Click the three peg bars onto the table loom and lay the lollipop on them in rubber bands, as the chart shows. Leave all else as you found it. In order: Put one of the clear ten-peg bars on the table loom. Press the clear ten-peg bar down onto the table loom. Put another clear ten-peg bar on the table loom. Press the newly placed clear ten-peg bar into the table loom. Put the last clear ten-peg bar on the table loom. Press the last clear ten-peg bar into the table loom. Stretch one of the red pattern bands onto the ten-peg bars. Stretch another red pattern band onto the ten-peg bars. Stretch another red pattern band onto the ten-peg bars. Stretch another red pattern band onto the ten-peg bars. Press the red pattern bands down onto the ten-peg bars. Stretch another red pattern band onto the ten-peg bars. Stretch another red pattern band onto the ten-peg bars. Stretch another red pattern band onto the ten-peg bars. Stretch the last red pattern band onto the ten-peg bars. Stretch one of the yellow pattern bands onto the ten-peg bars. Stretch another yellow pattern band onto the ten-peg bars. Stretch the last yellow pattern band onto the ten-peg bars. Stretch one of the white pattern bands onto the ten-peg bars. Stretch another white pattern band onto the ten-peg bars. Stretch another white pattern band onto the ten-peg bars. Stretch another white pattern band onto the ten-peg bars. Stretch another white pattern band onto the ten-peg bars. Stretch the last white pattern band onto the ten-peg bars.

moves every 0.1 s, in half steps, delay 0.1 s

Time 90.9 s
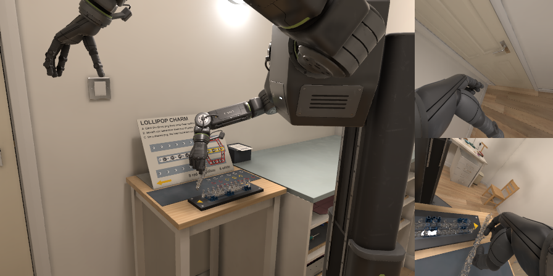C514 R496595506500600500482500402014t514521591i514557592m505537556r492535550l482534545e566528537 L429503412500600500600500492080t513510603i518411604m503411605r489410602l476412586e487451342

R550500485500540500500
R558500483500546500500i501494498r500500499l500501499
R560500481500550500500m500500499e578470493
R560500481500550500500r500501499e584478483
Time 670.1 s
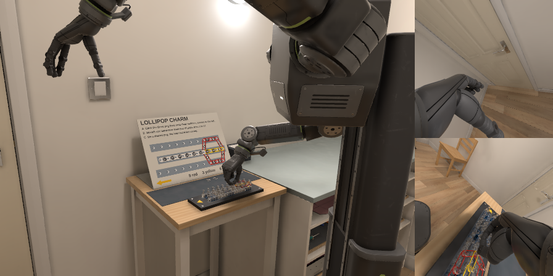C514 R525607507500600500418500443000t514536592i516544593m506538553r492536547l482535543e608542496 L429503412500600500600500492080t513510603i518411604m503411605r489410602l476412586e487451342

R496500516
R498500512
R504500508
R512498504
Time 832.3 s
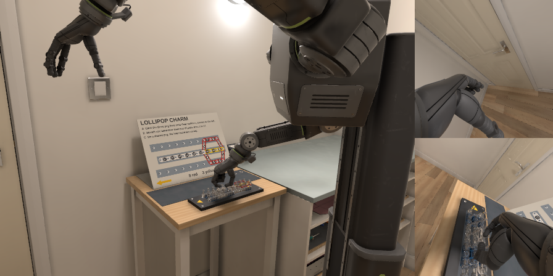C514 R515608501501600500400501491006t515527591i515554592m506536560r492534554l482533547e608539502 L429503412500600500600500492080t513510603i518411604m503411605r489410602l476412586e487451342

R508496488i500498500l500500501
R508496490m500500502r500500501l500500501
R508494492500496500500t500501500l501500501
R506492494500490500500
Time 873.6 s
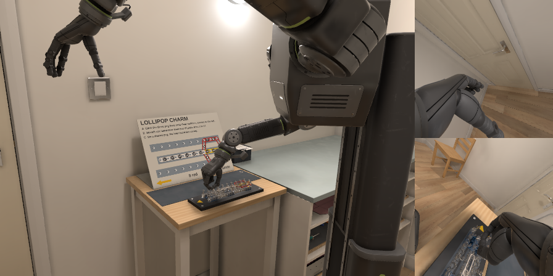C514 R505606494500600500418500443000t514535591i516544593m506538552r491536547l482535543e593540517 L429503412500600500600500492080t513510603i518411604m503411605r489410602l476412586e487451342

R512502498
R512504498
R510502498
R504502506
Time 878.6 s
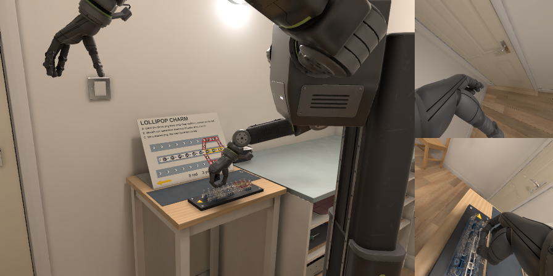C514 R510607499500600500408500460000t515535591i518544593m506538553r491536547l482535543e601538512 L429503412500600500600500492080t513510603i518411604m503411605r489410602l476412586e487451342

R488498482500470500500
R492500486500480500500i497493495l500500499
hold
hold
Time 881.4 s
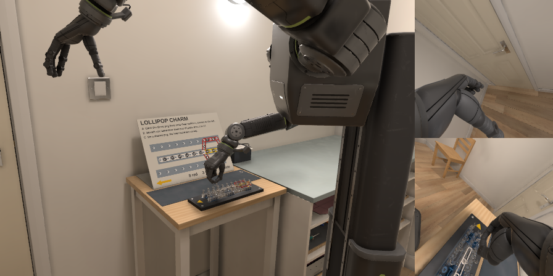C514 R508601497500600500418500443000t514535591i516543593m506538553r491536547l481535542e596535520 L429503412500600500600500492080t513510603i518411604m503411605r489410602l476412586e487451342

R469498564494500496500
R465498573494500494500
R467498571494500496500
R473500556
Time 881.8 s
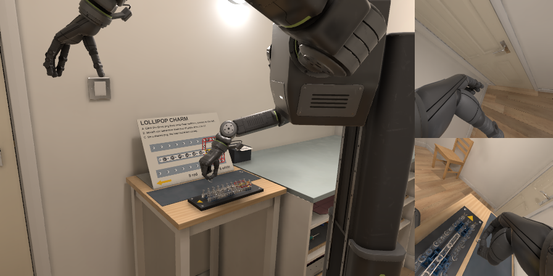C514 R502601507502600497418500443000t514535591i516543593m506538553r491536547l481535542e590533526 L429503412500600500600500492080t513510603i518411604m503411605r489410602l476412586e487451342

R481500542496500498500
R488506524
R494510512
R498510504
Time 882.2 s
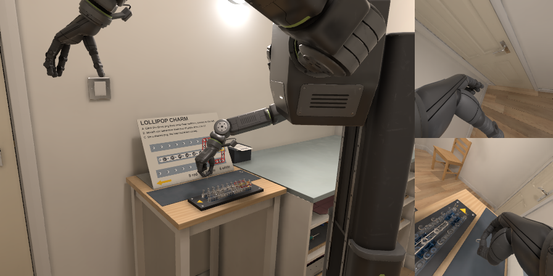C514 R499602514504600494418500443000t514535591i516543593m506538553r491536547l481535542e585533529 L429503412500600500600500492080t513510603i518411604m503411605r489410602l476412586e487451342

hold
hold
hold
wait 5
R504494490
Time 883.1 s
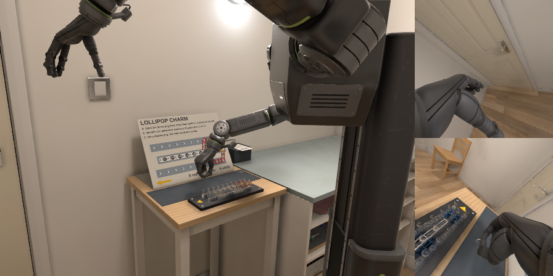C514 R499603514504600494418500443000t514535591i516543593m506538553r491536547l481535542e584534528 L429503412500600500600500492080t513510603i518411604m503411605r489410602l476412586e487451342

R508490478502502502500
R511486456
R517484436504500504500
R519488422506500504500
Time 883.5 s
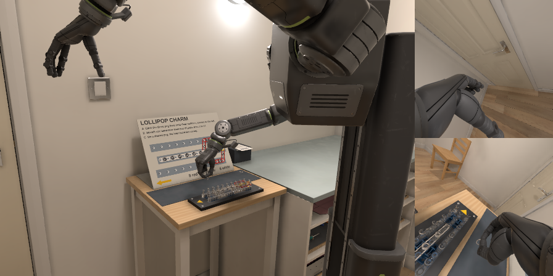C514 R500602510503600495418500443000t514535591i516543593m506538553r491536547l481535542e585533528 L429503412500600500600500492080t513510603i518411604m503411605r489410602l476412586e487451342

R521494418506500504500e527520468
R517498428506500504500
R515502440504500504500
R513508456
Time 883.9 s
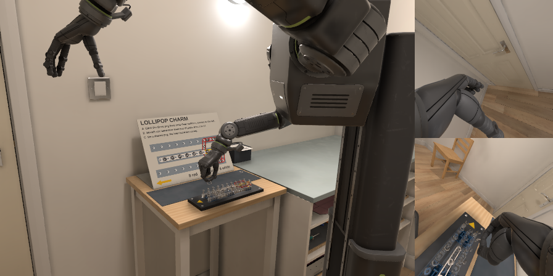C514 R503601498501600499418500443000t514535591i516543593m506538553r491536547l481535542e590535523 L429503412500600500600500492080t513510603i518411604m503411605r489410602l476412586e487451342

R511516468502500502500
R510522480
R506524490
hold
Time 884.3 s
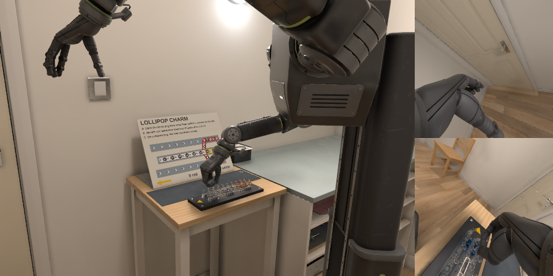C514 R504604493500600500418500443000t514535591i516543593m506538553r491536547l481535542e592538520 L429503412500600500600500492080t513510603i518411604m503411605r489410602l476412586e487451342

hold
R502502500
hold
hold
hold
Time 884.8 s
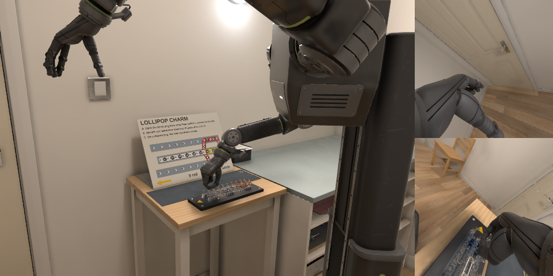C514 R504606493500600500418500443000t514535591i516543593m506538553r491536547l481535542e592539519 L429503412500600500600500492080t513510603i518411604m503411605r489410602l476412586e487451342

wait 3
R504500502
R508502504
R510502504
R510502504
R512502502
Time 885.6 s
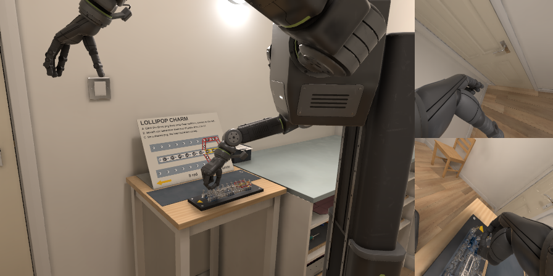C514 R505606493500600500418500443000t514535591i516543593m506538553r491536547l481535542e592538519 L429503412500600500600500492080t513510603i518411604m503411605r489410602l476412586e487451342

R512504498
R512504496
R510504496
R504502506
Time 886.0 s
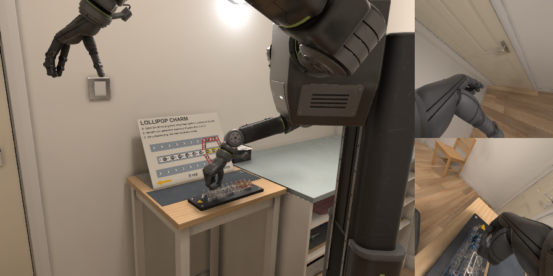C514 R507607494500600500418500443000t514535591i516543593m506538553r491536547l481535542e593538519 L429503412500600500600500492080t513510603i518411604m503411605r489410602l476412586e487451342

R498500514
R496498516
R498500510
R506500506
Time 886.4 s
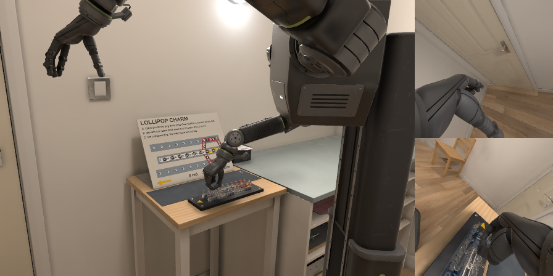C514 R507607495500600500418500443000t514535591i516543593m506538553r491536547l481535542e593537520 L429503412500600500600500492080t513510603i518411604m503411605r489410602l476412586e487451342

R512498502
R518498502
R520498502
hold
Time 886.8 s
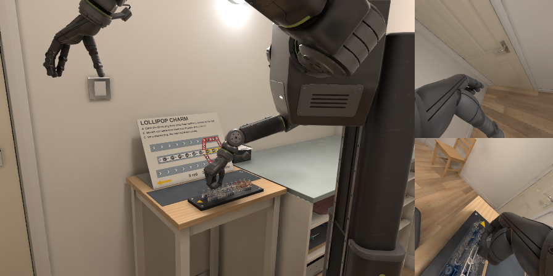C514 R508607496500600500418500443000t514535591i516543593m506538553r491536547l481535542e594536521 L429503412500600500600500492080t513510603i518411604m503411605r489410602l476412586e487451342

hold
hold
hold
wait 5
R512500502
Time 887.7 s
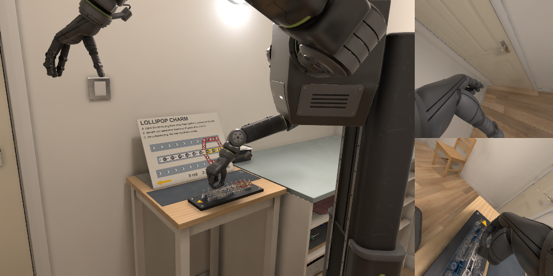C514 R509607497500600500418500443000t514535591i516543593m506538553r491536547l481535542e595535521 L429503412500600500600500492080t513510603i518411604m503411605r489410602l476412586e487451342

R520500506
R526500508
R528500508
R522500506
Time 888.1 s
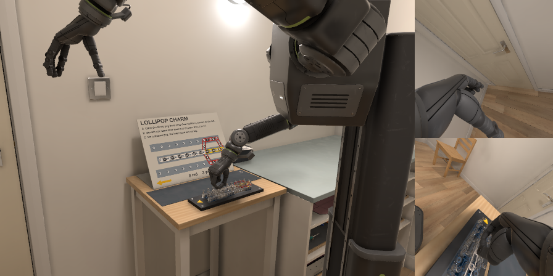C514 R512607498500600500418500443000t514535591i516543593m506538553r491536547l481535542e597533521 L429503412500600500600500492080t513510603i518411604m503411605r489410602l476412586e487451342

R516502504
R508502506
R502502508
R496500510
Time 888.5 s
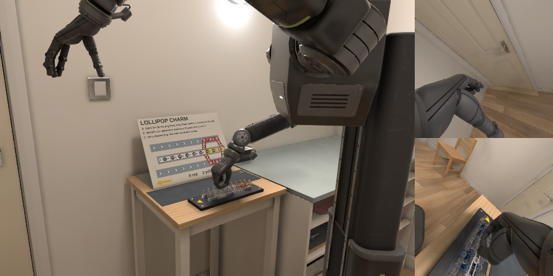C514 R514607499500600500418500443000t514535591i516544593m506538553r491536547l481535542e598531522 L429503412500600500600500492080t513510603i518411604m503411605r489410602l476412586e487451342

R494500514
R492500514500508500500
R492498514500516500500
R494496512500526500500
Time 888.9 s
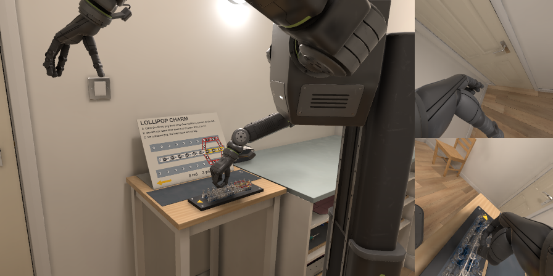C514 R513607501500600500417500445000t514535591i516544593m506538553r491536547l481535542e597531523 L429503412500600500600500492080t513510603i518411604m503411605r489410602l476412586e487451342

R496494508500530500500e525528454
R498496502500534500500e529534440
R500500496502536500500
R502500494502534502500
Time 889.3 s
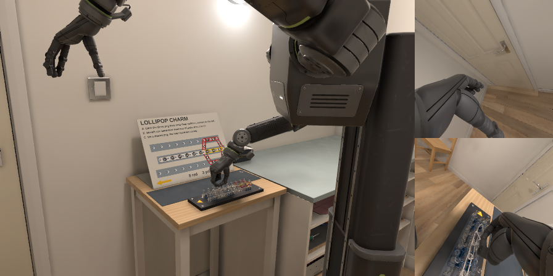C514 R512607502500600500408500460000t514535591i516543593m506538553r491536547l481535542e601535516 L429503412500600500600500492080t513510603i518411604m503411605r489410602l476412586e487451342

R502502492502528500500
R502504494500518500500
R502504494
hold
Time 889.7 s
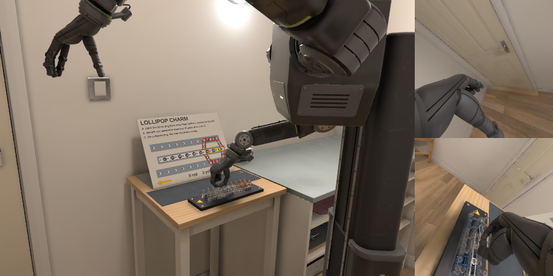C514 R512607501500600500403500474000t514535591i516543593m506538553r491536547l481535542e604540506 L429503412500600500600500492080t513510603i518411604m503411605r489410602l476412586e487451342

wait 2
Ri501493496
Rt501505498i501495497m500500501r500500501l501500501
Rt501504498m500500502r500500502l501500502
Rm500499503r500499502l501499503
Rt501505497r500499502
Ri501494496
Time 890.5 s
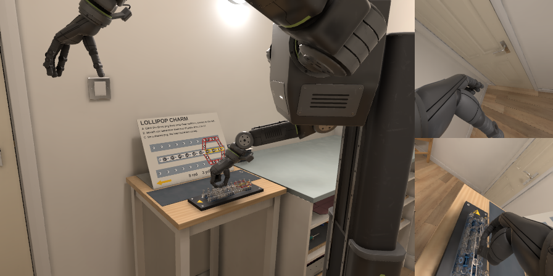C514 R512608501500600500403500475000t514535591i516544593m506537555r491536549l482534544e604540506 L429503412500600500600500492080t513510603i518411604m503411605r489410602l476412586e487451342

Rt501506497
Ri501493495m500501499r500501499l500501499
Rt502507496m500501498r500501498
hold
Rl500500499
R502498500m500500499r500500499
R500496502500496502500t501505498i501495497
R498494504500494502500t501504498m500500501r500500501l500500501
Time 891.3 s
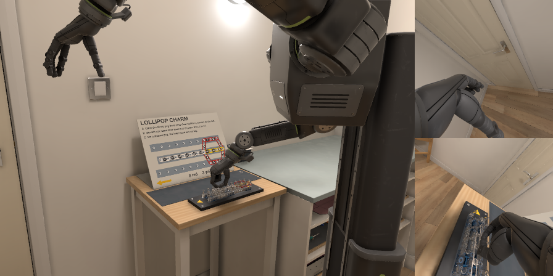C514 R512608501500600500403500475000t514535591i516544593m506538554r491536548l482535544e604540506 L429503412500600500600500492080t513510603i518411604m503411605r489410602l476412586e487451342

R498492502500492500500m500499502r500499502
R498492498500486500500m499499503l501499502
R494494490500476500500
R492496484500470500500t501505497
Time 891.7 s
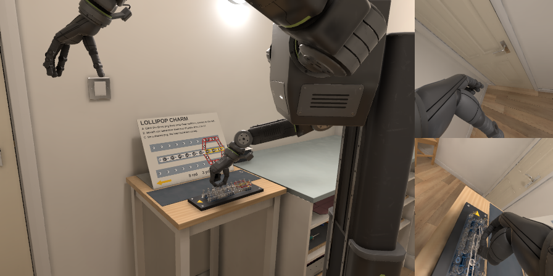C514 R511607501500600500405500469000t514535591i516544593m505537556r492535550l482534545e603539509 L429503412500600500600500492080t513510603i518411604m503411605r489410602l476412586e487451342

R490498478500466500500i501494496
R490500476500466500500t501506497i501493496m500501499l500501499
R490500478500466500500t501506496r500501499
R488498480500474500500t502507496i502492495m500501498r500501498
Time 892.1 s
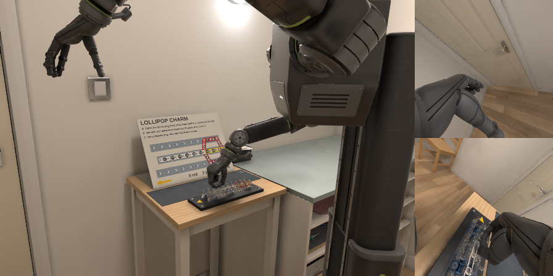C514 R509607498500600500413500451000t514535591i516544593m505537556r492535550l482534545e598537516 L429503412500600500600500492080t513510603i518411604m503411605r489410602l476412586e487451342

R488498484500484500500m500500498l500501498
R488496486m500500498r500501498
R488496488
R488494488
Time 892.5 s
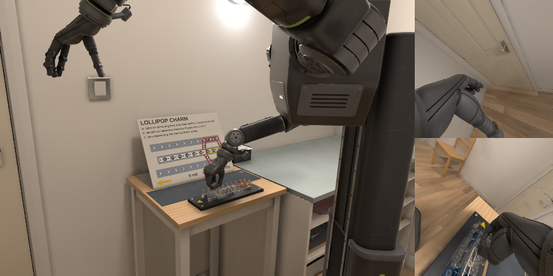C514 R507607495500600500418500443000t514535591i516544593m505537553r492536548l482535543e594536520 L429503412500600500600500492080t513510603i518411604m503411605r489410602l476412586e487451342

R490494488
R490492490
R490490490
R490488490
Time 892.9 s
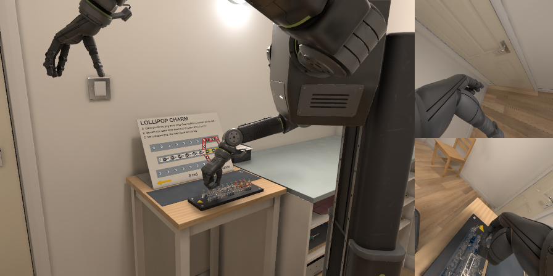C514 R505606494500600500418500443000t514535591i516544593m505537553r492536547l482535543e592538520 L429503412500600500600500492080t513510603i518411604m503411605r489410602l476412586e487451342

R492486492
R494480494
R496474498
R498470500
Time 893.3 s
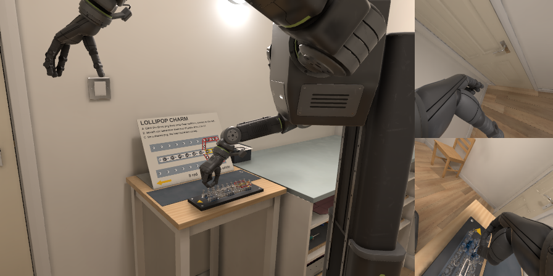C514 R504603493500600500418500443000t514535591i516543593m505537553r492536547l482535543e591538520 L429503412500600500600500492080t513510603i518411604m503411605r489410602l476412586e487451342

R498468502
R500472502
R500480500
R500488500
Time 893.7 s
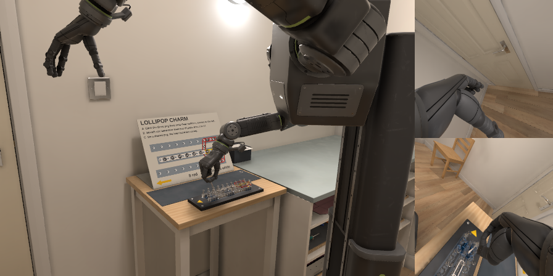C514 R503599493500600500418500443000t514535591i516543593m505537553r492536547l482535543e591537521 L429503412500600500600500492080t513510603i518411604m503411605r489410602l476412586e487451342

hold
hold
hold
hold
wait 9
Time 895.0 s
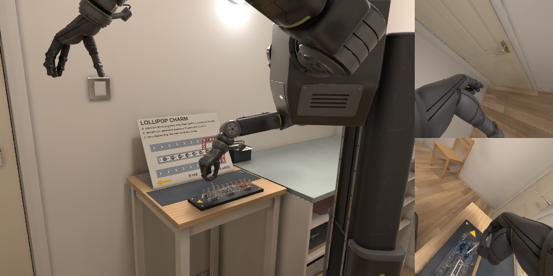C514 R503598493500600500418500443000t514535591i516543593m505537553r492536547l482535543e591536522 L429503412500600500600500492080t513510603i518411604m503411605r489410602l476412586e487451342

hold
hold
R504506496
R504516496
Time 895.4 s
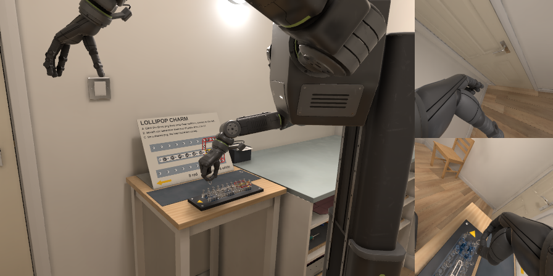C514 R503598493500600500418500443000t514535591i516543593m505537553r492536547l482535543e591536522 L429503412500600500600500492080t513510603i518411604m503411605r489410602l476412586e487451342

R506528496
R506532498
R508532500
R510528502500498502500
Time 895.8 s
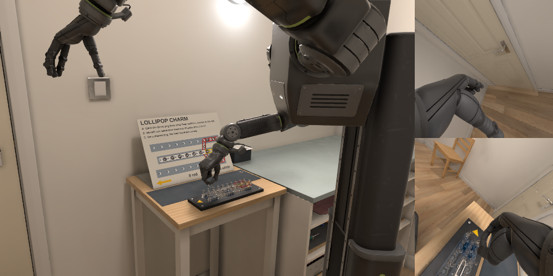C514 R503601493500600500418500443000t514535591i516543593m505537553r492536547l482535543e591538521 L429503412500600500600500492080t513510603i518411604m503411605r489410602l476412586e487451342

R510522504
R512516504
R512508506
R514504506
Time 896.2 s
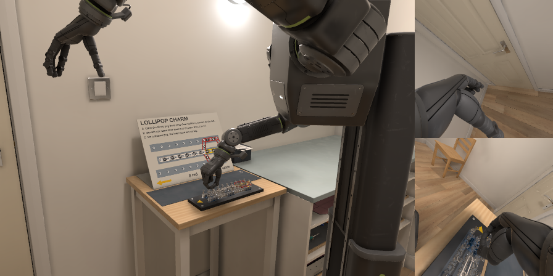C514 R505606493500600500418500443000t514535591i516543593m505537553r492536547l482535543e592538520 L429503412500600500600500492080t513510603i518411604m503411605r489410602l476412586e487451342

R514500508e510496500
R514498508
R512496506
R512494506
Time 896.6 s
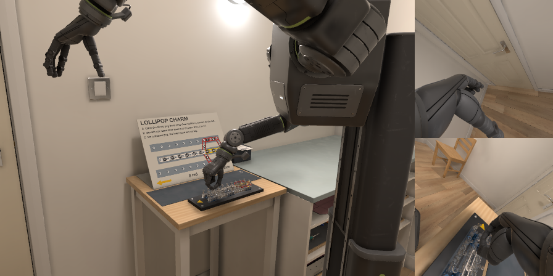C514 R507606495499600500418500443000t514535591i516543593m505537553r492536547l482535543e593537520 L429503412500600500600500492080t513510603i518411604m503411605r489410602l476412586e487451342

R510490504
R508488504
R506482502
R506480500
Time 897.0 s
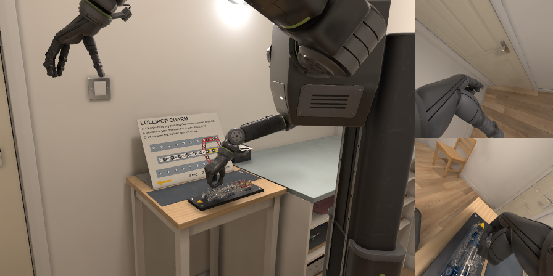C514 R508605496499600500418500443000t514535591i516543593m505537553r492536547l482535543e595535521 L429503412500600500600500492080t513510603i518411604m503411605r489410602l476412586e487451342

R502478498
R500478498
R500484498
hold
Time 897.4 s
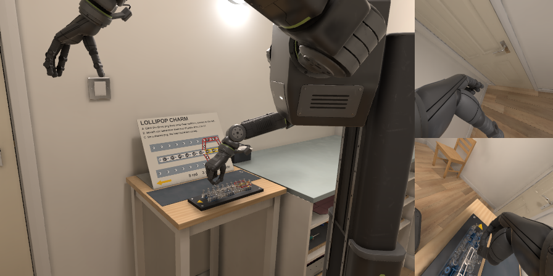C514 R508602496499600500418500443000t514535591i516543593m505537553r492536547l482535543e595533522 L429503412500600500600500492080t513510603i518411604m503411605r489410602l476412586e487451342

hold
hold
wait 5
R502492498
R498484496
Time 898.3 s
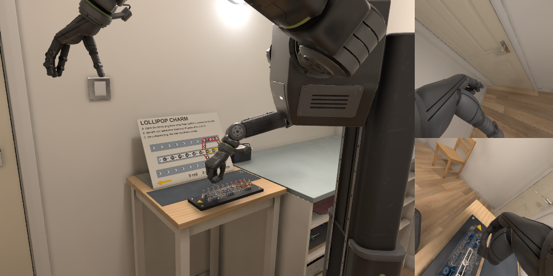C514 R508601496500600500418500443000t514535591i516543593m505537553r492536547l482535543e595533522 L429503412500600500600500492080t513510603i518411604m503411605r489410602l476412586e487451342

R490482492
R480484488
R470486482500502500500
R464490479
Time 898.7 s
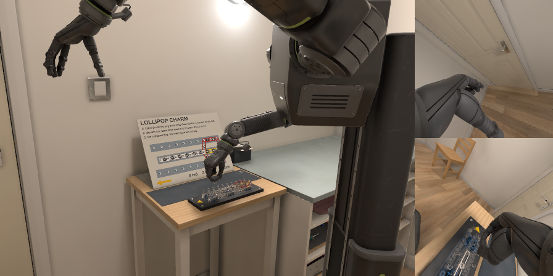C514 R507599495500600500418500443000t514535591i516543593m505537553r492536547l482535543e595533523 L429503412500600500600500492080t513510603i518411604m503411605r489410602l476412586e487451342

R470492478
R478494484
R488496490
hold
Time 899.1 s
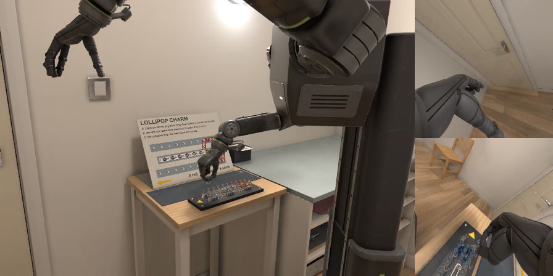C514 R501597492500600500418500443000t514535591i516543593m505537553r492536547l482535543e590538522 L429503412500600500600500492080t513510603i518411604m503411605r489410602l476412586e487451342

hold
hold
hold
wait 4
R510508498
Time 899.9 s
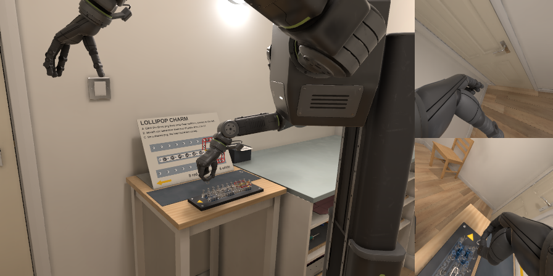C514 R500597492500600500418500443000t514535591i516543593m505537553r492536547l482535543e590538522 L429503412500600500600500492080t513510603i518411604m503411605r489410602l476412586e487451342

R518518498
R524528500
R526534500
R520534502
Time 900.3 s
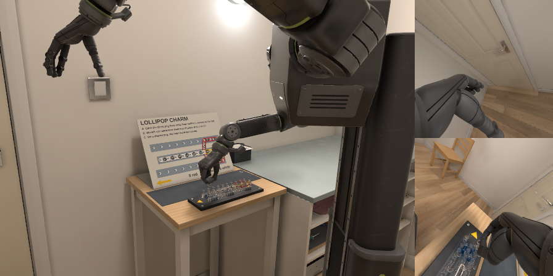C514 R503600492500600500418500443000t514535591i516543593m505537553r492536547l482535543e591538521 L429503412500600500600500492080t513510603i518411604m503411605r489410602l476412586e487451342

R514530502
R510522504
R510514504
R510506504
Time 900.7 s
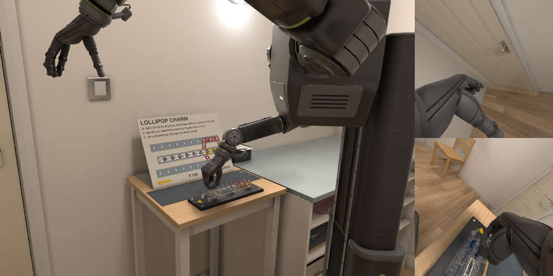C514 R505605492500600500418500443000t514535591i516543593m505537553r492536547l482535543e592538520 L429503412500600500600500492080t513510603i518411604m503411605r489410602l476412586e487451342

R510502504
R510502502
R512504500
R512504498
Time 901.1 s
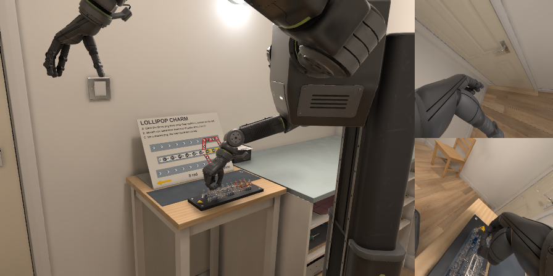C514 R507606493500600500418500443000t514535591i516543593m505537553r492536547l482535543e593537520 L429503412500600500600500492080t513510603i518411604m503411605r489410602l476412586e487451342

R510504498
R504502504
R498502512
R496500514
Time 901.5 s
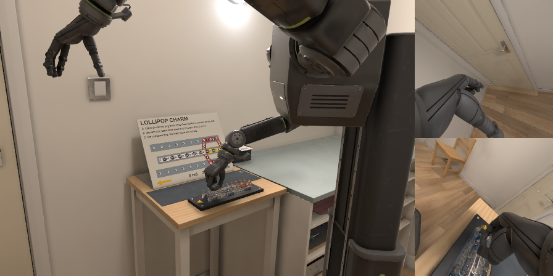C514 R508607493500600500418500443000t514535591i516543593m505537553r492536547l482535543e594537520 L429503412500600500600500492080t513510603i518411604m503411605r489410602l476412586e487451342

R498500512e494498504
R504498506e500498500
R510498500e504498498
R514500498e506496498
